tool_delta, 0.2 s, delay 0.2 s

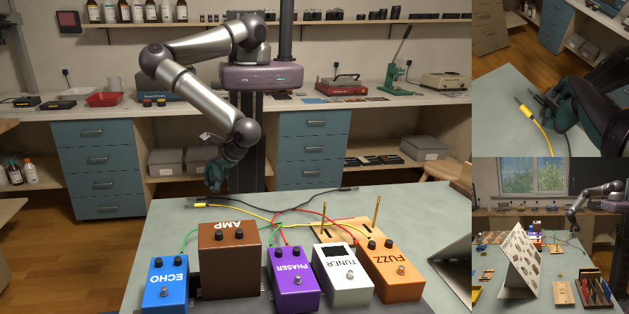R -86 467 797, -23 95 -22, -43 10 90, 12, tips 17 28 106, 17 66 108, 7 43 74, -10 40 66, -21 39 60. Base. Camera 499, -1 41 91, 100 1 0

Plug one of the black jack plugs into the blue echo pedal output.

R504504506499500505501t500500500i500500500m500500500r500500500l499500500 B500500500
